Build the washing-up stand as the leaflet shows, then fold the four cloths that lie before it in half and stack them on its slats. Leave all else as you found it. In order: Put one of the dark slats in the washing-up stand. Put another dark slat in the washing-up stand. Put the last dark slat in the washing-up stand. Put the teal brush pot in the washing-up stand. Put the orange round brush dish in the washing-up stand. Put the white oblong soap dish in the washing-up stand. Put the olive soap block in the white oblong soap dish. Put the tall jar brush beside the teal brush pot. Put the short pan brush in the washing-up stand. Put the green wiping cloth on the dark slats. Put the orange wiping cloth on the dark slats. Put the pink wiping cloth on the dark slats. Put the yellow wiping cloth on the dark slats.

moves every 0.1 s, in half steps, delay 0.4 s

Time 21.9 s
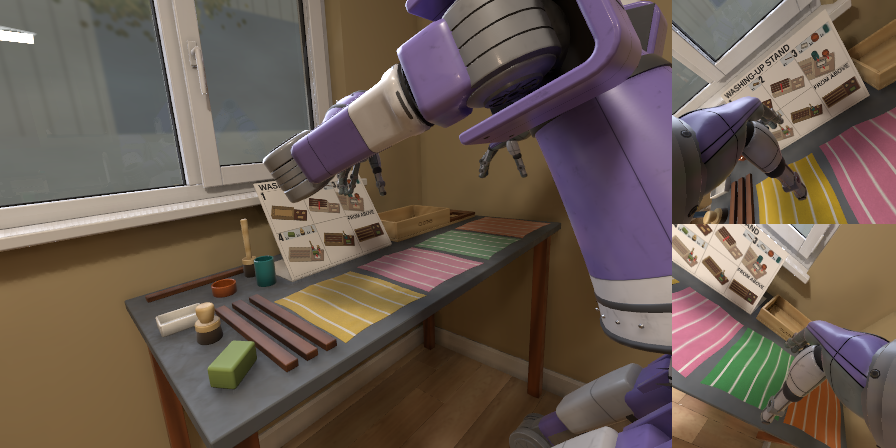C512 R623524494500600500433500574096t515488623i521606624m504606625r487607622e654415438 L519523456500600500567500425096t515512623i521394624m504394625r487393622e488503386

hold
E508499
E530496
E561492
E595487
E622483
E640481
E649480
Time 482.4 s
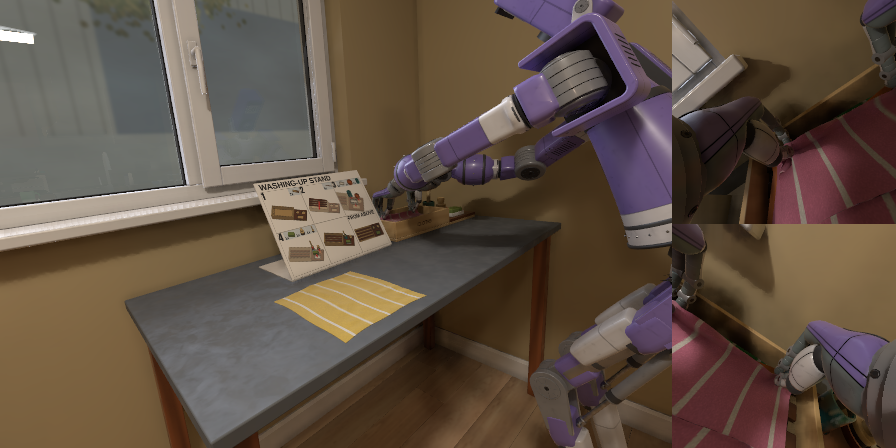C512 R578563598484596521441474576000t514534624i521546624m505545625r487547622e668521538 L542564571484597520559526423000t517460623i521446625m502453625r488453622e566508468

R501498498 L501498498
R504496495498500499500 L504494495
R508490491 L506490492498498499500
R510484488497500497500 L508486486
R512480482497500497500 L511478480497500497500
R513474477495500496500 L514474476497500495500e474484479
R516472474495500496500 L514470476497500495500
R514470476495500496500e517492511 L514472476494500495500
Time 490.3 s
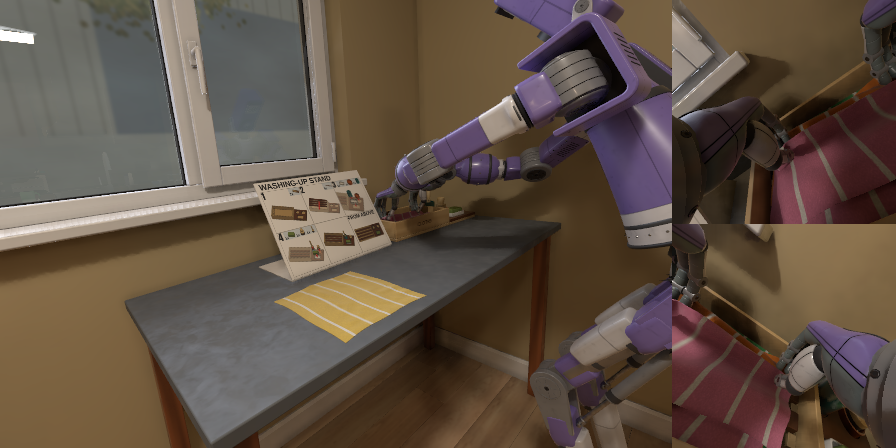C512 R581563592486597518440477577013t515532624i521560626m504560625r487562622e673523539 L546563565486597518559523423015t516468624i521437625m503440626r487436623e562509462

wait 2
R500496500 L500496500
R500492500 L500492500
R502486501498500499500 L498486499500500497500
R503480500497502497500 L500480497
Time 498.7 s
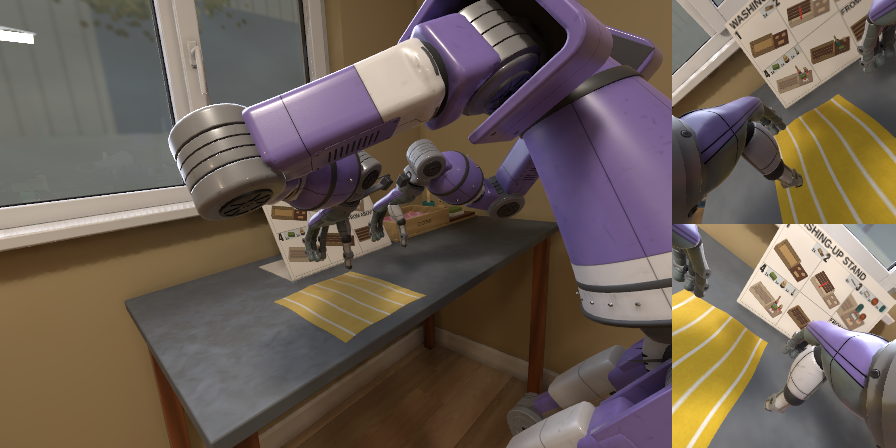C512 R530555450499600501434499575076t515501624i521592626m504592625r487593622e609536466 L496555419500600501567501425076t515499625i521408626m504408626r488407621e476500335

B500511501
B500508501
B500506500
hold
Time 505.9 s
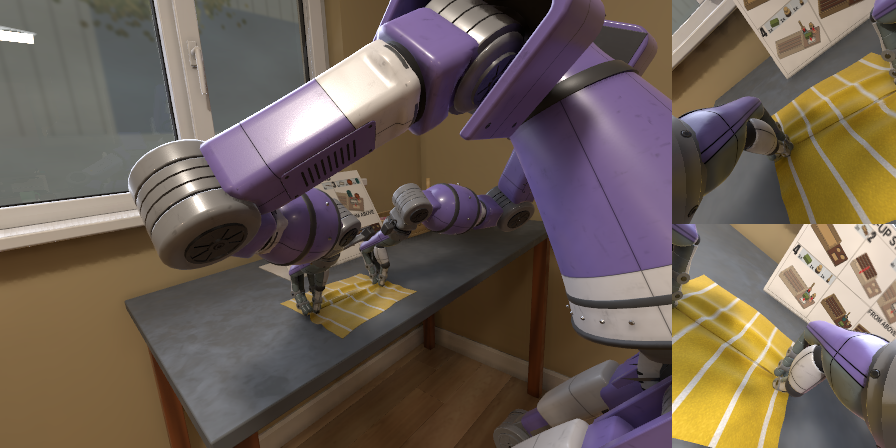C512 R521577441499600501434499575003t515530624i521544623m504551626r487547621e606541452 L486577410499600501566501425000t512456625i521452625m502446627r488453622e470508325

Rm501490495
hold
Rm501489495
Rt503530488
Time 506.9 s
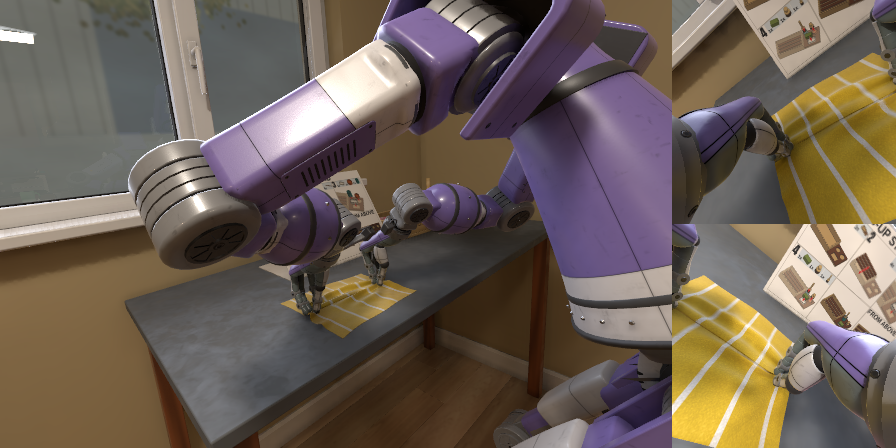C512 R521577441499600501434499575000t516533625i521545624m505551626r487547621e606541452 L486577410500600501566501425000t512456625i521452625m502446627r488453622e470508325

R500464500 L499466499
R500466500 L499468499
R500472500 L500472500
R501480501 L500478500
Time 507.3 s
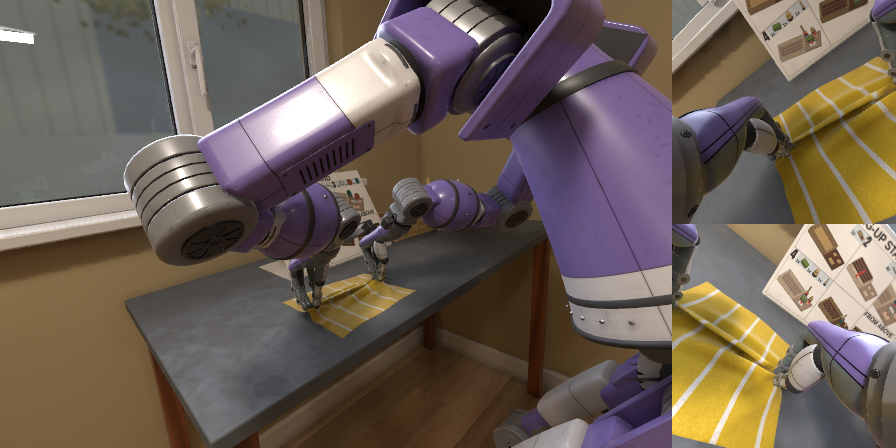C512 R521573441499600501434499575000t516534624i521546624m505546624r487547621e606541453 L486573410500600501566501425000t512456625i521452625m502446627r488453622e470507324

R501484501 L499484501
R500492500 L500492500
L500496500
hold
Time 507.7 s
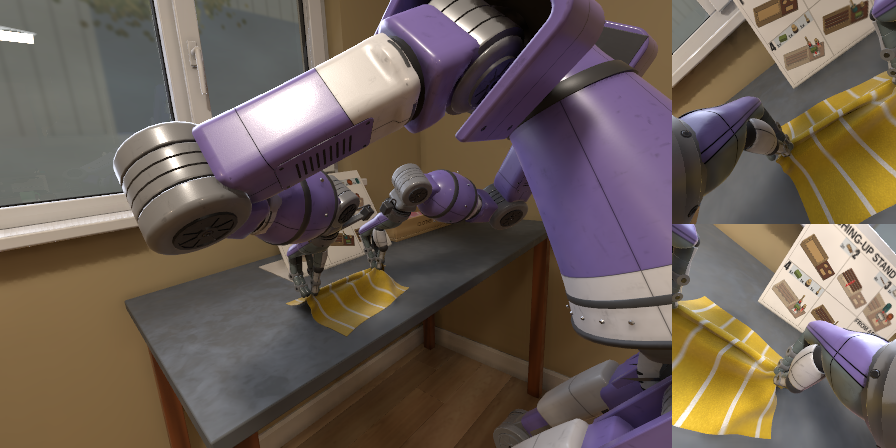C512 R521566441499600501434499575000t516535624i521546624m505546624r487547621e603540454 L486567410500600501566501425000t512456625i521452625m502446627r488453622e469504324

hold
hold
R500498500
hold
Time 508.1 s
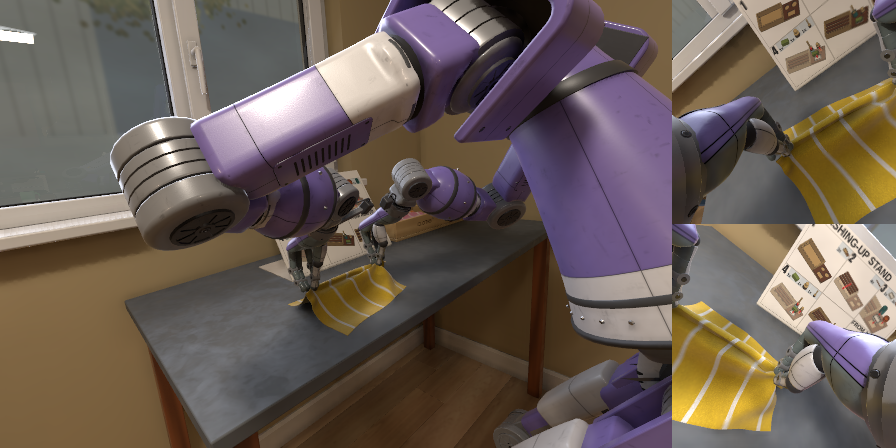C512 R521564441499600501434499575000t516535624i521546624m505546624r487547621e603539454 L486564410500600501566501425000t512456625i521452625m502446627r488453622e469504324

hold
hold
hold
hold
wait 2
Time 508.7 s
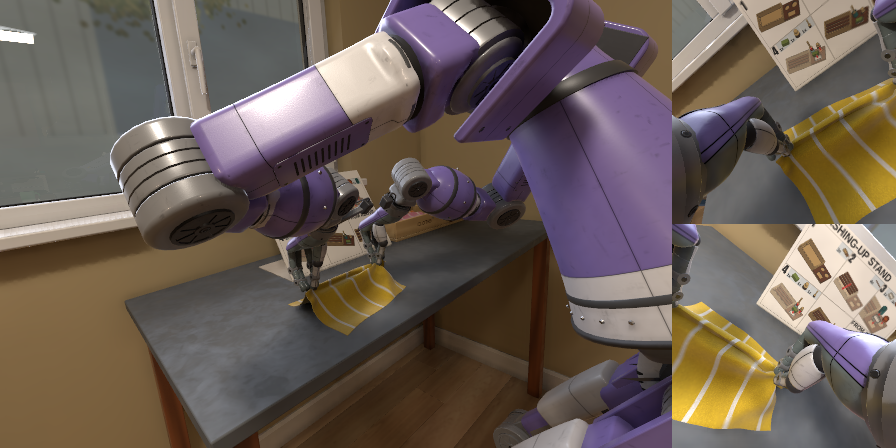C512 R521564441499600501434499575000t516535624i521546624m505546624r487547621e602539454 L486564410500600501566501425000t512456625i521452625m502446627r488453622e469504324

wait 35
R499496501 L500496500
R500490503e495492509 L499490501
R499480504 L499480504
R499470507 L498470506
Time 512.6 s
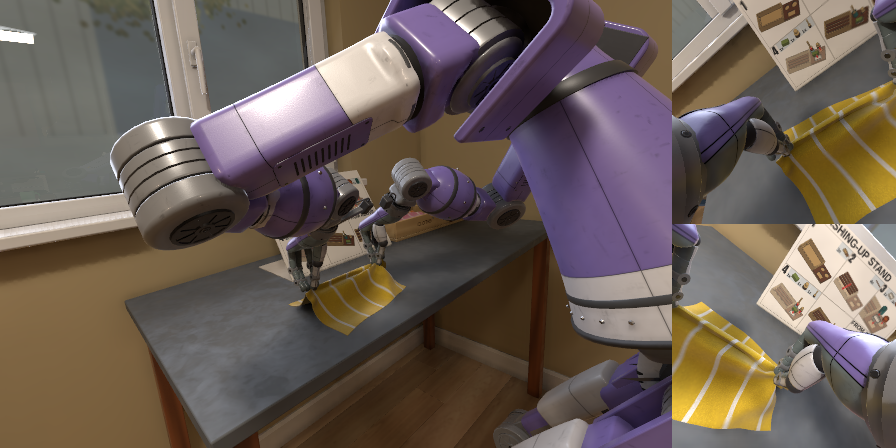C512 R521564441499600501434499575000t516535624i521546624m505546624r487547621e602539454 L486564410500600501566501425000t512456625i521452625m502446627r488453622e469504324

R499458510 L499458510501502501500
R497450516501500501500 L498452514e491482516
R497452521 L496452523
R496456529 L496454529
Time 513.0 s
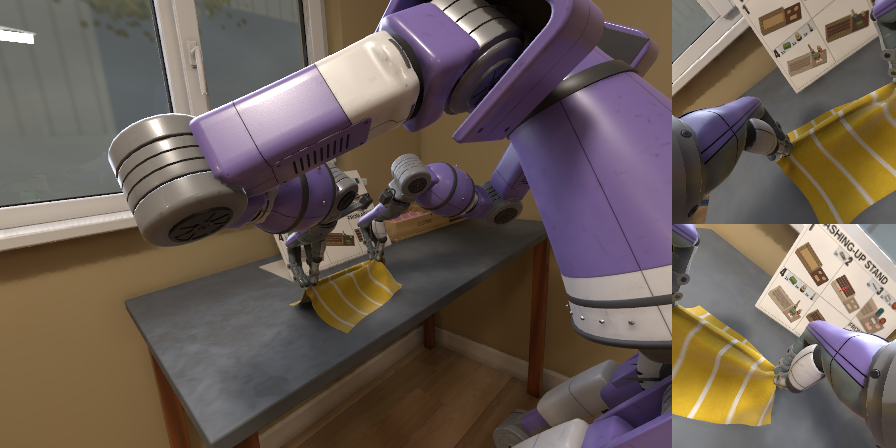C512 R521561441499600501434499575000t516535624i521546624m505546624r487547621e601538455 L486561411500600501566501425000t512456625i521452625m502446627r488453622e468503324

R495458536 L497458537500500503500
R497462540501502501500 L497462540
R500466543 L497464543501500501500
R501468544 L500468543
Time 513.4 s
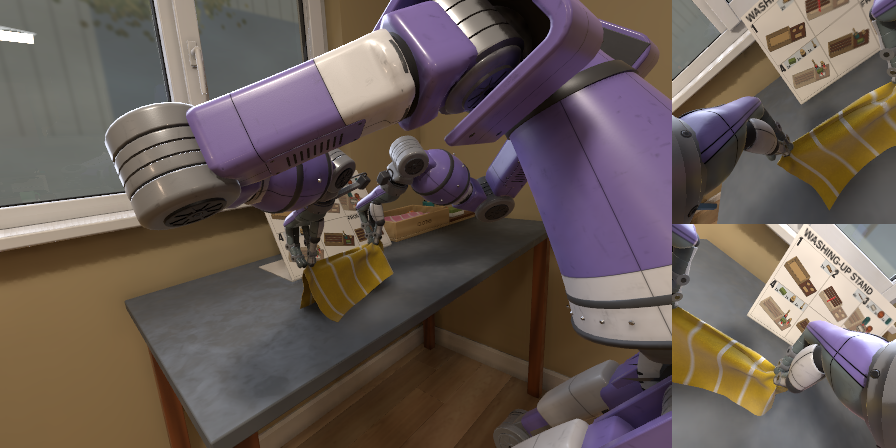C512 R520551445498600501434498575000t516535624i521546624m505546624r487547621e598536458 L485551415499600502566502425000t512455625i521452625m502446627r488453622e466500327

R506474545503500500500 L506474545501500501500
R510480546e521478524 L511480547
R517488550501500501500e534482525 L516490549501500501500
R520496550e542488519 L520496550503500503500e503506556
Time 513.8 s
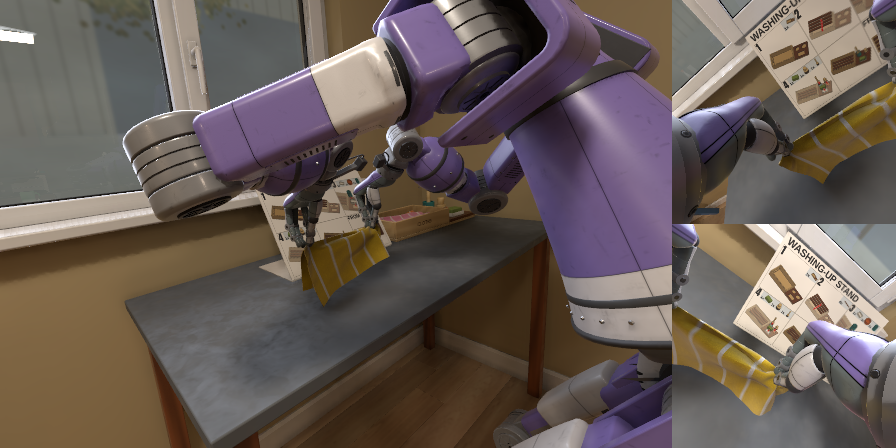C512 R520543454498600502435497576000t516535624i521546624m505546624r487547621e597532462 L485543423498600502565503424000t512455625i521452625m502446627r488453622e465500336

R523500550501500501500e545490516 L524500548
R526498549503500503500 L523498550
R526500549 L523502550501500501500
R524500548 L526500549
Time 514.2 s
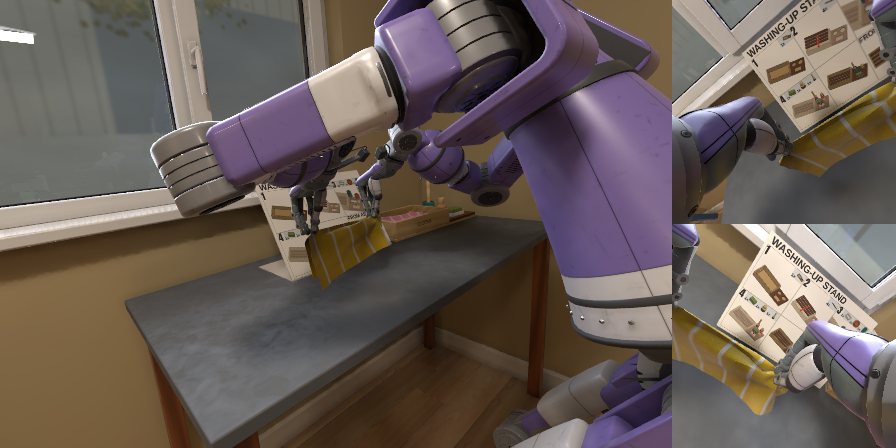C512 R522539464497600503435496576000t516535624i521546624m505546624r487547621e601527467 L487540434497600503565504425000t512455625i521452625m502446627r488453622e464501348

R521500543501502501500 L521500543501502501500i498517492
R516500533 L516500533501502501500
R510500522 L510498522t504503500i500497500m501501499r500496500
R507500514 L507498514i500497501
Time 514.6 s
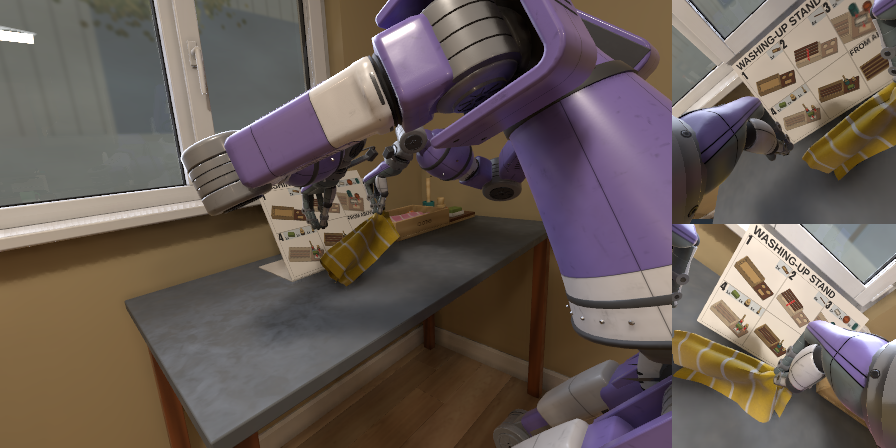C512 R528539475496600504435494575000t516535624i521546624m505546624r487547621e611525470 L492539445496600504565506425000t511454624i521452625m503449626r488453622e467503360

R503500505
Lt504488495i499507497m501505497
Lt503489496i499507497m501504498
Lt503492498i499505498
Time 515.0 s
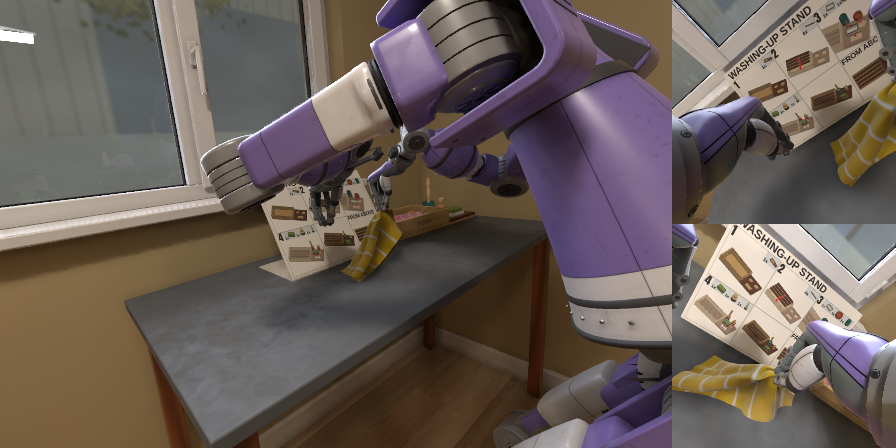C512 R531539482496600505435493576000t516535624i521546624m505546624r487547621e617523471 L495539451495600505565507424000t512455625i521450625m503448626r488451622e469504368

Lt502498499i500502499m500502499
Lt502498499i500501499
Lt502498499
Lt502497498i500502499
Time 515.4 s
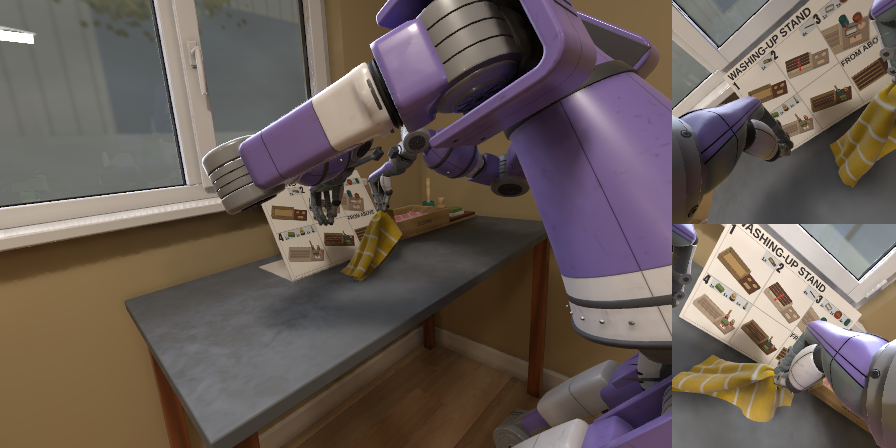C512 R531539482496600505435493576000t516535624i521546624m505546624r487547621e618523471 L496539451495600505565507424000t513455624i521450625m504449626r488449622e470504369

Lt502497499
L501502501i500502500
L504504501t501497499
L510510498
L515516495499498499500
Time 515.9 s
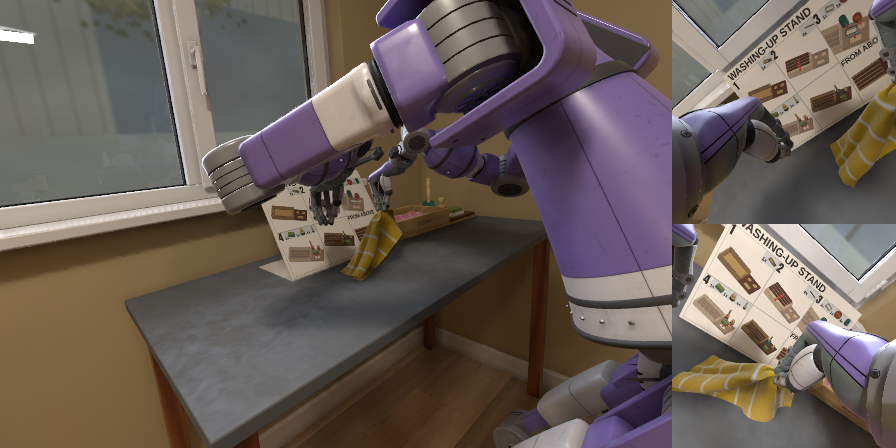C512 R531539482496600505435493576000t516535624i521546624m505546624r487547621e618523471 L496539451495600505565507424000t513457623i522449625m504449625r488449622e470504369

L522522493497498497500
L528528493496498496500e508510509
L532532491496498496500
L534532492496500496500
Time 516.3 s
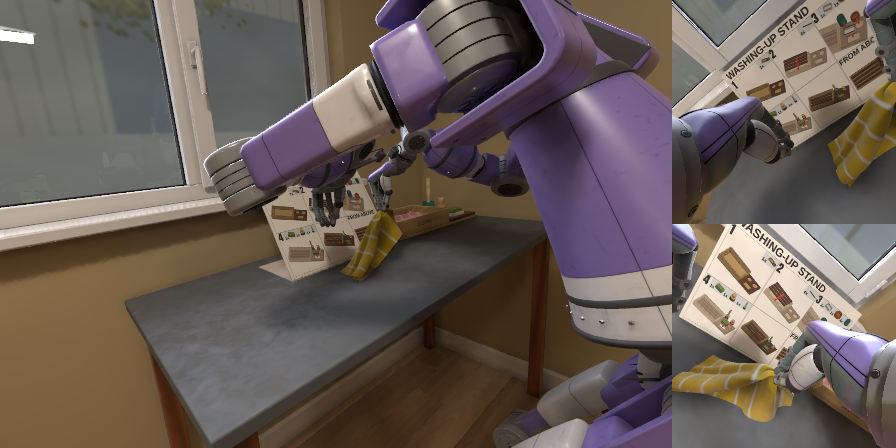C512 R531539482496600505435493576000t516535624i521546624m505546624r487547621e618523471 L497541451496600505565507424000t513457623i522449626m504449625r488449622e470505369

L535534491494500495500
L535534491494498495500
L535534491496498496500
L534534492496498496500
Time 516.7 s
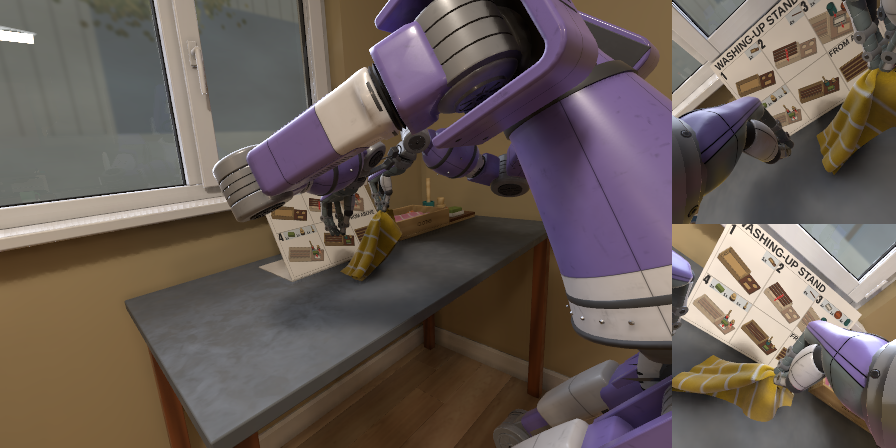C512 R531539482496600505435493576000t516535624i521546624m505546624r487547621e618523471 L503547449498600502566503425000t513457623i522449626m504449625r488449622e472508371

L534536495
L530536502497500497500
L529536510e519516517
L531536514e521516519
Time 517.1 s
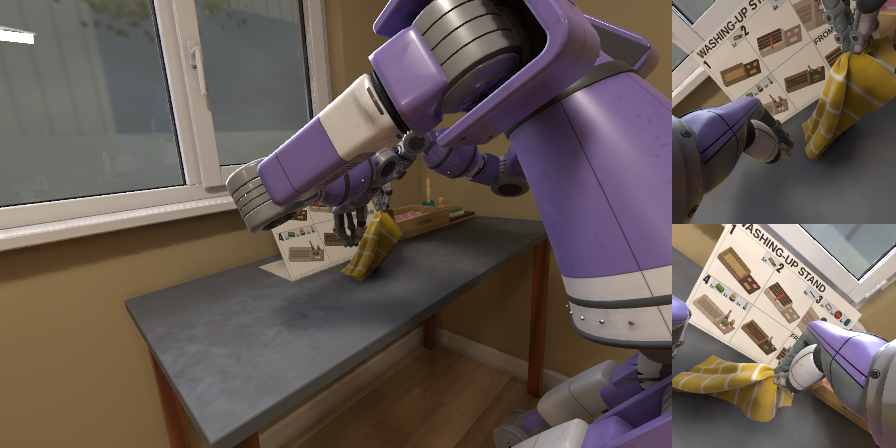C512 R531539482496600505435493576000t516535624i521546624m505546624r487547621e618523471 L511554447502600498567497426000t513457623i522449626m504449625r488449622e475513373

L531538514e524518518
L531538514e524520516
L528536514e525518514
L525536514e523518513
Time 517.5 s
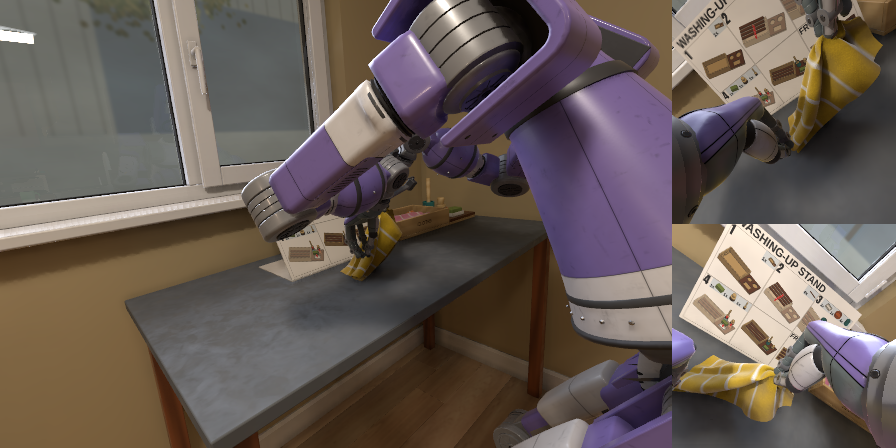C512 R531539482496600505435493576000t516535624i521546624m505546624r487547621e618523471 L518562448503600496567495426000t513457623i522449626m504449625r488449622e480517376

L515536519e519514512
L502534525e515510510
L486524531t502491498i499507497m501504499r500504500e508502509
L475512531t503479493i498513494m501507497e501494508
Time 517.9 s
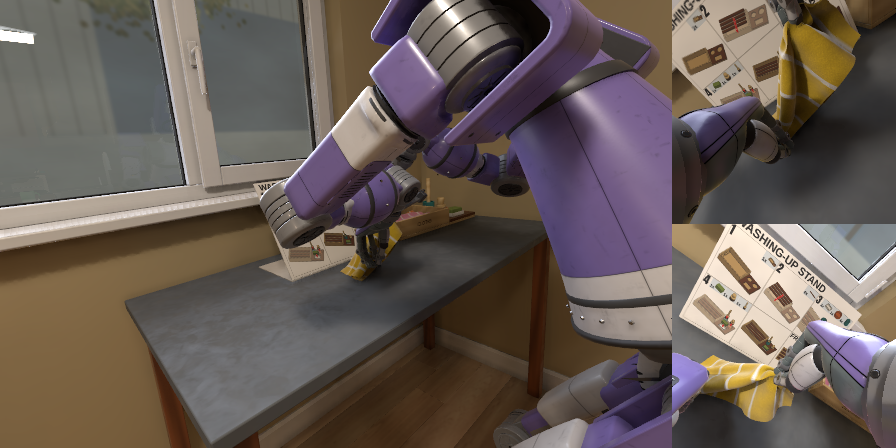C512 R531539482496600505435493576000t516535624i521546624m505546624r487547621e618523471 L524570451503600496567495426000t513457623i522449626m504449625r488449622e485521380

L471502533t505469488i497518492m501510496e498490509
L475498528t505469487m501510495e498490509
L481498521
L488498513t506472487i497518491
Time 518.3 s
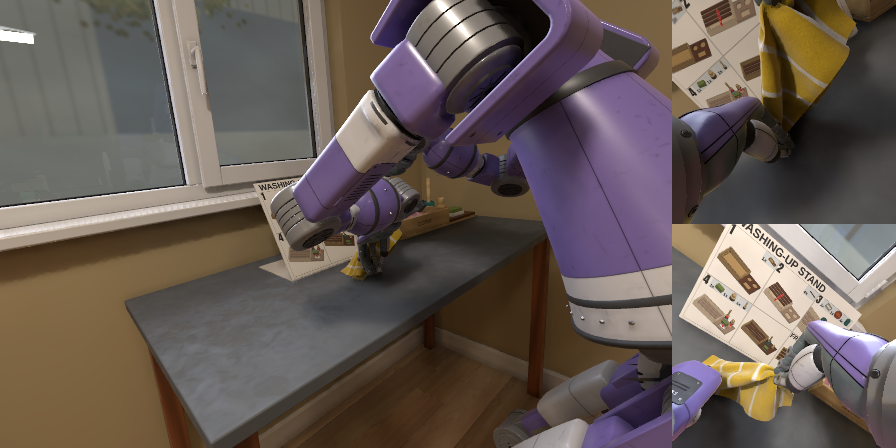C512 R531539482496600505435493576000t516535624i521546624m505546624r487547621e618523471 L524577457503600496567495426000t513456624i522450625m504449626r487451622e489523383

L493502507i497519491
L497506503
L500508500
L500506500
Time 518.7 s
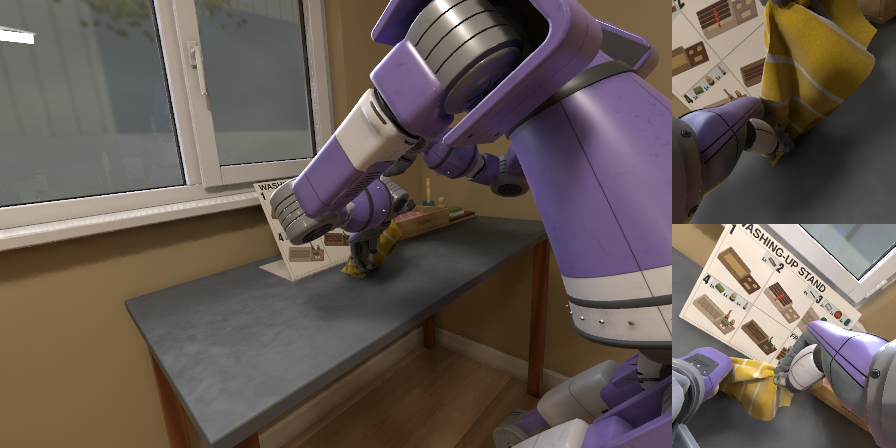C512 R531539482496600505435493576000t516535624i521546624m505546624r487547621e618523471 L519576462503600496567495426000t513451624i522450626m506447627r488453622e488521384

L500506500
hold
hold
Lm499512494
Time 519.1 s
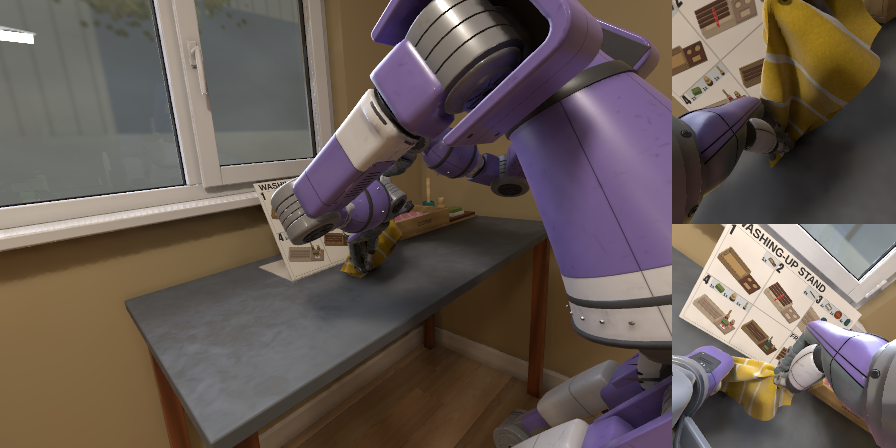C512 R531539482496600505435493576000t516535624i521546624m505546624r487547621e618523471 L518577463503600496567495426000t513451624i522450626m506447627r488453622e489521385

hold
hold
hold
L498504496
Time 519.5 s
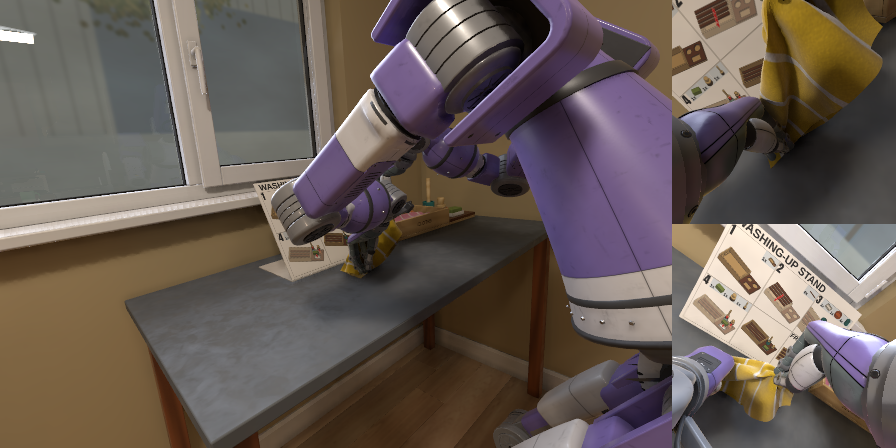C512 R531539482496600505435493576000t516535624i521546624m505546624r487547621e618523471 L518577463503600496567495426000t513451624i522450626m506448627r488453622e489522385

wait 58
R500502500 L500504494
R504506498 L504504490
R510512498 L512504484t506473487
R513516498 L518504476
R518522497499500499500 L525504472
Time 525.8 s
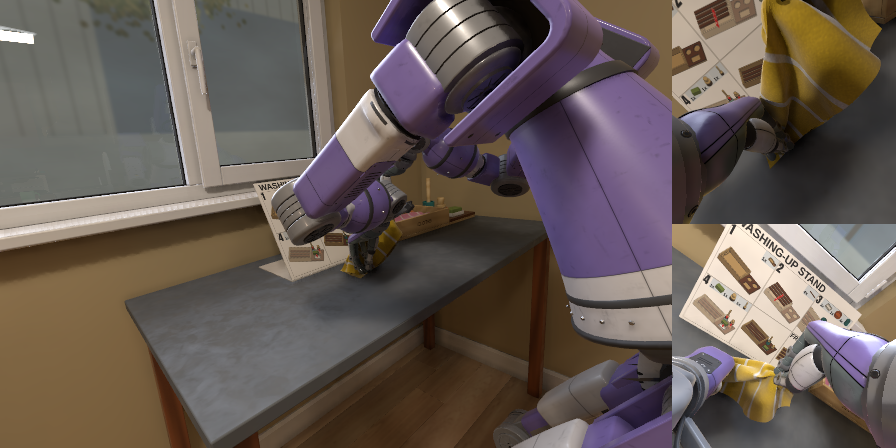C512 R531539482496600505435493576000t516535624i521546624m505546624r487547621e618523471 L518577463503600497567495426000t512450624i522451625m503449626r488453622e489522385

R521524497 L529504467
R520522496 L528504469e501508490
R515518495 L522504472e501504493
R508514497499500499500 L514504481e501504496
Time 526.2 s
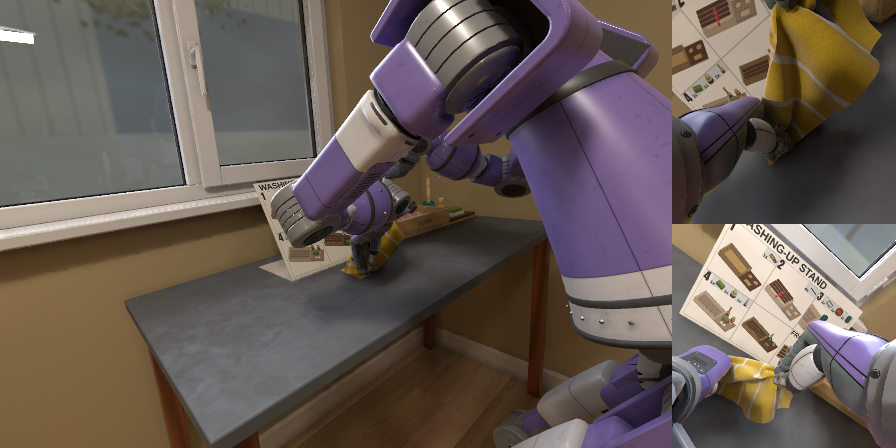C512 R533541482496600505435493576000t516535624i521546624m505546624r487547621e620524470 L520577460503600497567495426000t512450624i522451625m503448627r488453622e489523383

R506510500 L511504488
L507504493
hold
hold
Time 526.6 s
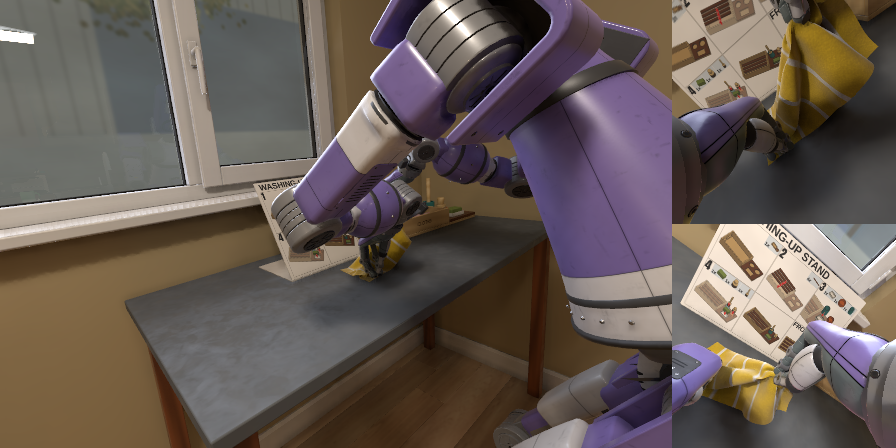C512 R537546481496600505435494576000t516535624i521546624m505546624r487547621e626524469 L525577455503600497567496426000t512450624i522451625m503448627r488453622e489524382

hold
hold
hold
hold
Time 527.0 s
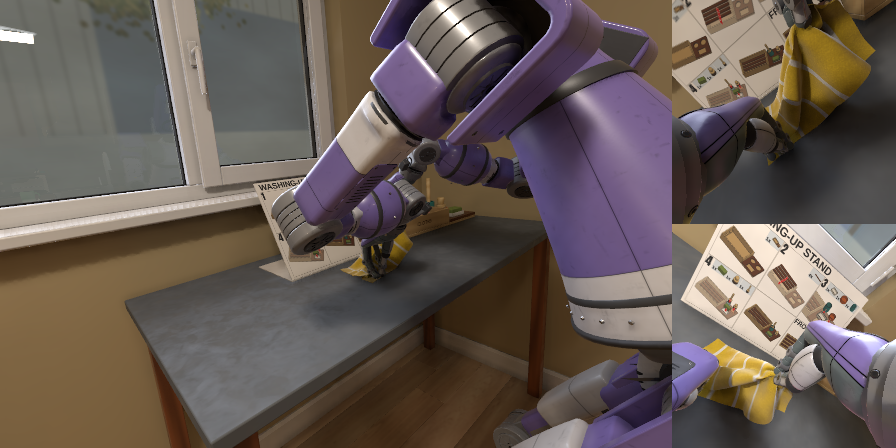C512 R538547481497600504435495576000t516535624i521546624m505546624r487547621e627524468 L527577453503600497567495426000t512450624i522451625m503448627r488453622e489525381

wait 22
R503502500 L504504496
R506506500 L508504491
R510510498 L513504485
R511514496 L517504478
R515520495499500499500 L522504472
R520524496 L528504466
R522526496 L530504463e507510493
R522526496499500499500 L532504464e505510494
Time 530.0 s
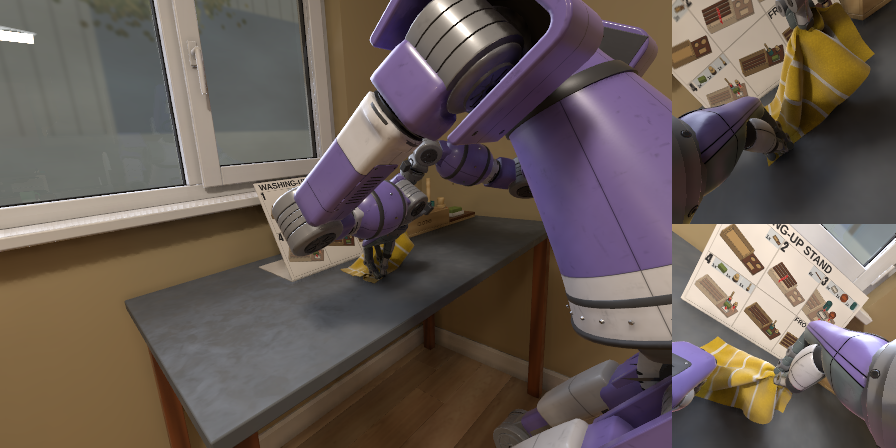C512 R539548481497600504435495576000t516535624i521546624m505546624r487547621e628524468 L528577452503600497567495426000t512450624i522451625m503448627r488453622e489525381

R522528496 L532504464e508512494
R521528497499500499500 L530504463e509514492
R522528496 L532504461e512514492
R521526494499500499500 L532504464
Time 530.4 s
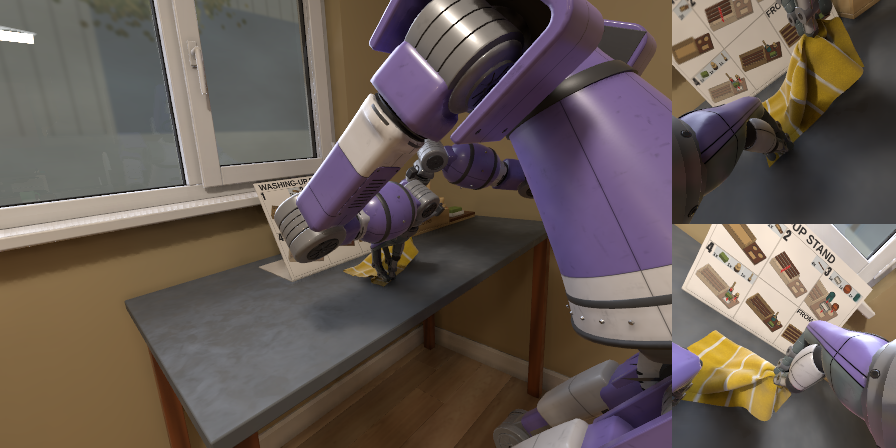C512 R543553480497600503435496576000t516535624i521546624m505546624r487547621e633525466 L533577446503600497567496426000t512450624i522451625m503448627r488453622e490527379

R517522496 L527504470
R514518499 L521504476
R510512498499500499500 L516504482
R507506498 L512504487
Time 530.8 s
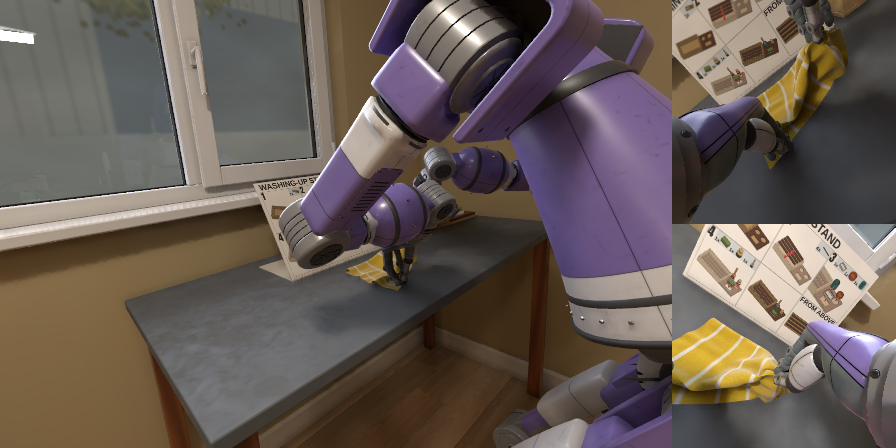C512 R547559479498600502435497576000t516535624i521546624m505546624r487547621e639524464 L539577438503600497567496426000t512450624i522451625m503448627r488453622e492530378

hold
hold
hold
hold
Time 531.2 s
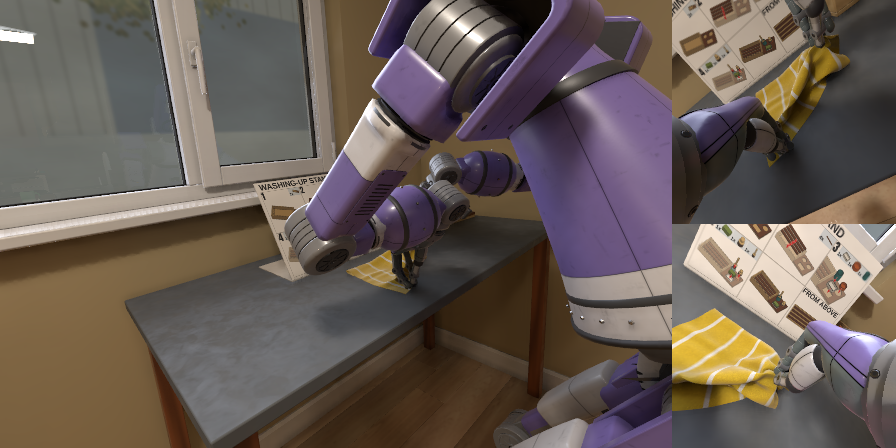C512 R550563478499600502435498576000t516535624i521546624m505546624r487547621e643523463 L543577434503600497567496426000t512450624i522451625m503448627r488453622e494532377

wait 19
L503500497t506476488i497517492m502509495r500498500
L501496496t504496498i499500500m501494500r499490502
L500490497t502529504i501475503m499477501r498466502
L499482499t501543502i500458500m499462499r500458500
L497476500t502543501i501464500m501469499
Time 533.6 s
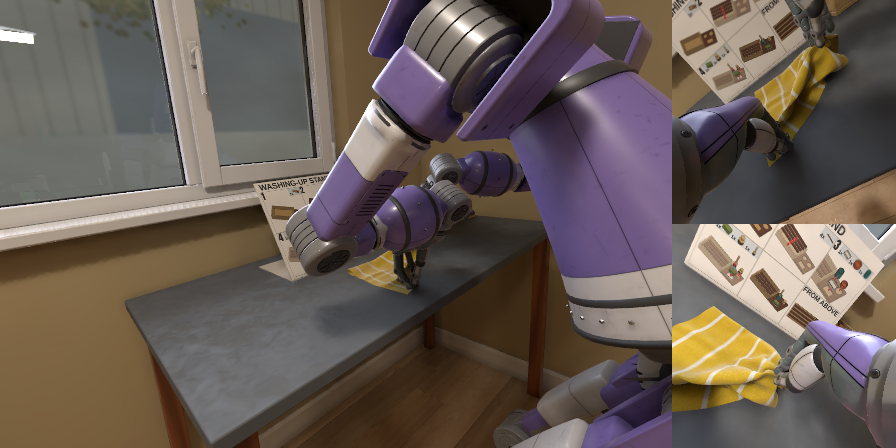C512 R551563478499600501435499576000t516535624i521546624m505546624r487547621e643523462 L544577433503600497567495426000t512450624i522451625m503448627r488453622e495532377

L493472502t501526497i498481497e489488509
L486474506501500501500i498492498m501494499r501495499
L479480511501502501500r500498499
L477486514501502501500t500502500i500498499
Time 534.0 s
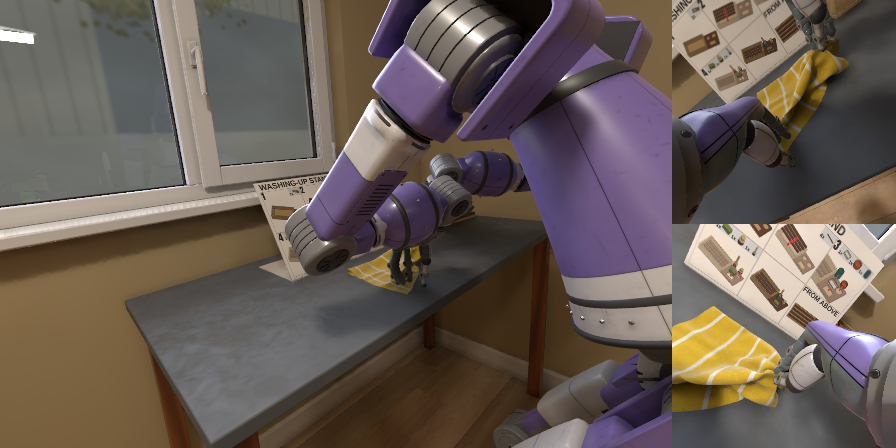C512 R551563478499600501435498576000t516535624i521546624m505546624r487547621e643523462 L544575432503600496567495426047t514481627i523421629m503418627r486416624e494532377

L473490516501502501500
L471492517501504501500
L471492517503504503500
L471492520503504503500
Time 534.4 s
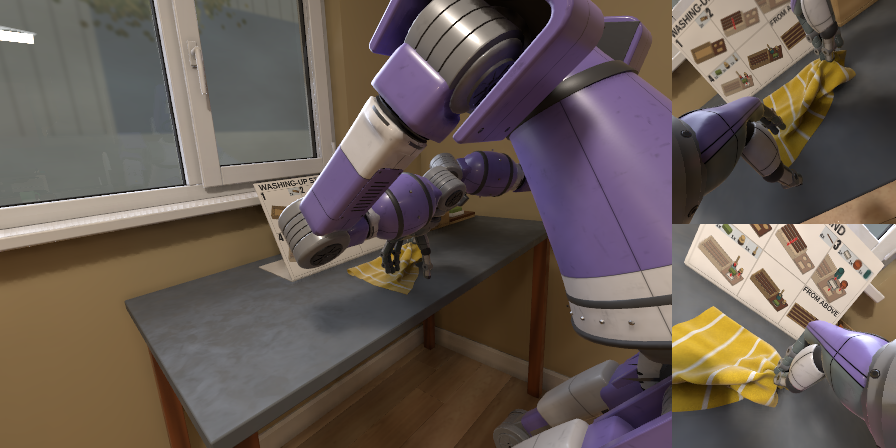C512 R551563478499600501435498576000t516535624i521546624m505546624r487547621e643523462 L541570434503600497566496425076t515498624i521408626m504408626r487407622e492529378

L471492520e480480498
L471494520501502501500
L473498521501502501500
L476500521501504501500
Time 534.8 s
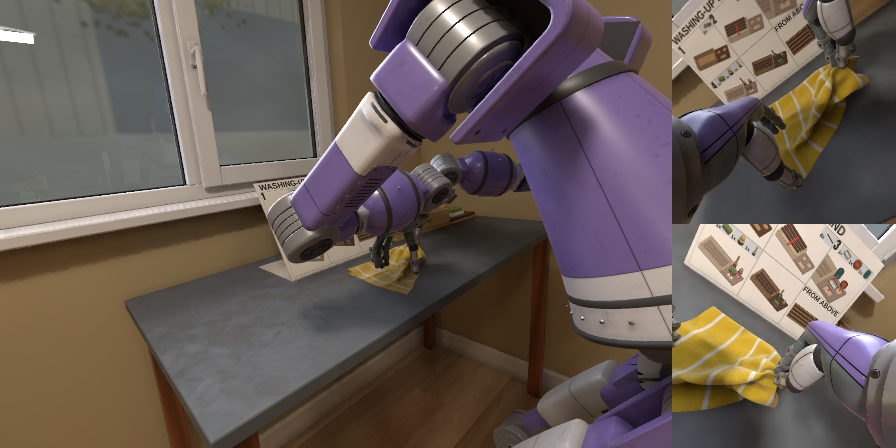C512 R551563478499600501435498576000t516535624i521546624m505546624r487547621e643523462 L535568437502600498565498424077t515499624i521408625m504408626r487407621e488527377

L475502526
L476502527503502500500
L477504525503502500500
L480504520
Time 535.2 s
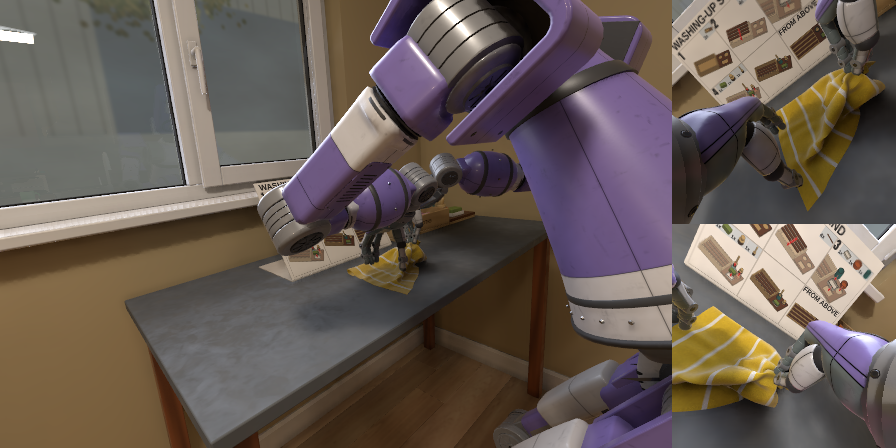C512 R551563478499600501435499576000t516535624i521546624m505546624r487547621e643523462 L529567443500600499563499422077t515499625i521408625m504408626r487407621e485523377

L483502517500502500500e492488503
L489500512
L493500507
hold
